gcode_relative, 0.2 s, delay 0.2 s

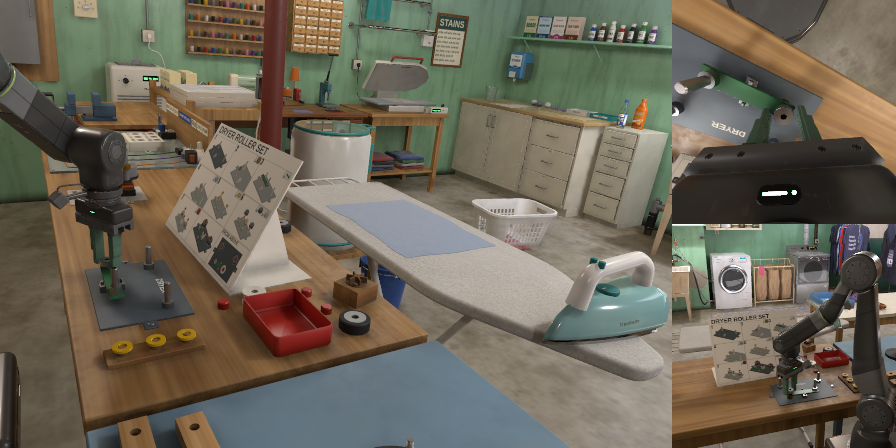R 338 207 44, 0 0 -100, -52 85 0, 37. Base. Camera 236 -830 501, 49 81 -34, 87 -49 9

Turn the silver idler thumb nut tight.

G91 G1 X-1.1 Y0.3 Z-0.1 A0.1 B-0.5 C24.3 S37.2
